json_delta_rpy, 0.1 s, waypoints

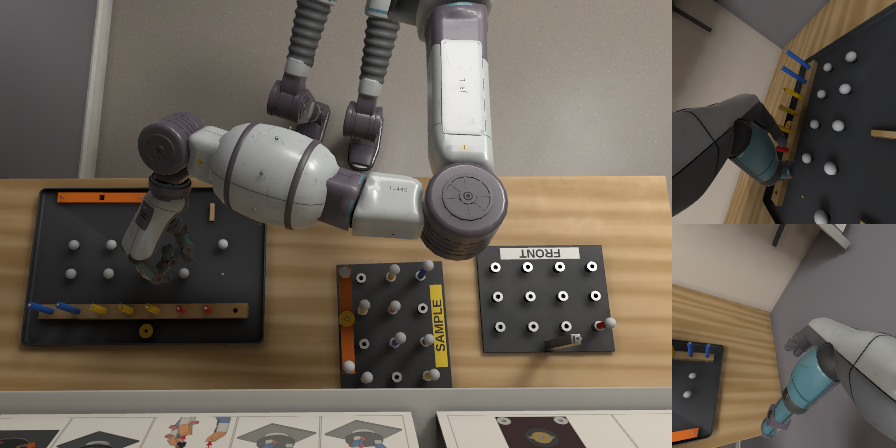R 735 -475 315, 0 0 -100, 98 -20 0, 119, tips 21 -14 152, 30 130 154, 6 130 155. L 722 -95 79, 26 34 -90, -90 43 -9, 15, tips 21 -33 153, 23 -83 155, 9 -54 92. Camera 854 236 1154, -26 -7 -96, -29 96 0

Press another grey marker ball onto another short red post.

{"right": {"position": {"x": -0.1, "y": 0.6, "z": 0.0}, "rotation": {"roll": 0.0, "pitch": 0.4, "yaw": 0.5}}, "left": {"position": {"x": -1.0, "y": 1.6, "z": -9.9}, "rotation": {"roll": -0.8, "pitch": 0.0, "yaw": 0.6}, "thumb": {"thumb_x": -0.7, "thumb_y": 0.8, "thumb_z": 0.0}, "index": {"index_x": -0.1, "index_y": 0.1, "index_z": 0.0}, "middle": {"middle_x": 0.0, "middle_y": -0.1, "middle_z": -1.2}}}
